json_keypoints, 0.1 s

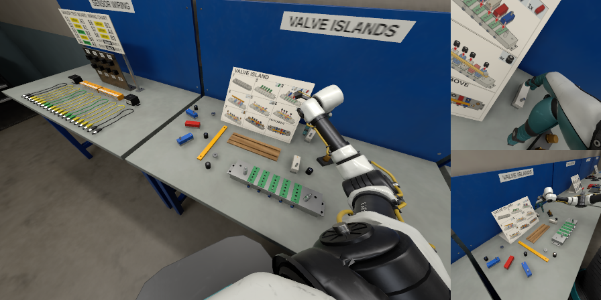R 447 -635 114, 0 1 -100, 47 -88 -1, 96, tips 15 -11 123, 24 104 125, 6 104 126, -10 40 66, -21 39 60. Base. Head -23 46. Camera 87 -38 571, 61 -27 -74, -39 -92 1
{"arm": {"points": [447.9, -635.8, 233.8, 420.3, -583.4, 114.4, 474.5, -686.0, 113.3], "thumb": [14.9, -10.6, 123.5], "index": [23.6, 103.8, 125.0], "middle": [6.5, 104.4, 125.5], "ring": [-9.6, 40.3, 65.9], "little": [-21.5, 39.4, 59.5]}, "base": [0.0, 0.0, 0.000], "head": [-0.402, 0.795]}

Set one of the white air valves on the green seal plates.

{"arm": {"points": [458.6, -685.6, 216.1, 431.1, -634.2, 96.2, 485.9, -736.5, 96.0], "thumb": [14.9, -10.7, 123.8], "index": [23.8, 103.5, 124.9], "middle": [6.4, 104.5, 125.5], "little": [-21.1, 39.4, 58.9]}}
